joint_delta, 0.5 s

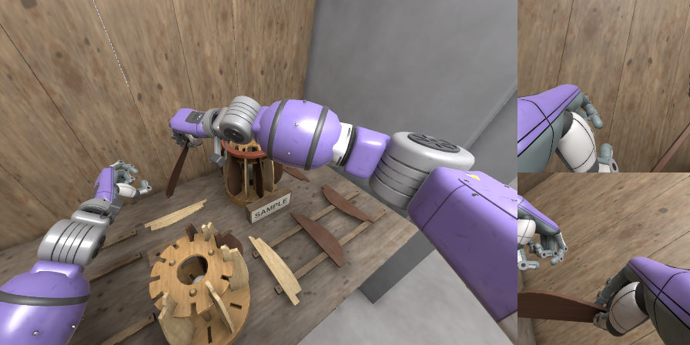R joints 100 13 -82 80 55 -27 3, 611 169 282, 52 31 -80, 22 85 48, 1, tips 15 38 124, 24 54 125, 6 54 126, -10 43 56. L joints 19 30 2 117 0 -35 77, 561 292 206, 78 -37 -51, -61 -64 -46, 14, tips 18 -26 107, 17 -68 108, 6 -44 74, -10 -40 66. Torso joints 479. Base. Camera 147 -4 559, 77 -4 -64, -5 -100 0

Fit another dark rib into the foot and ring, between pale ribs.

R615612441576896349023499t501513496i498493498m500493497r500500500 L500501500500501500500500t500500500i500501499m500500500r500500500
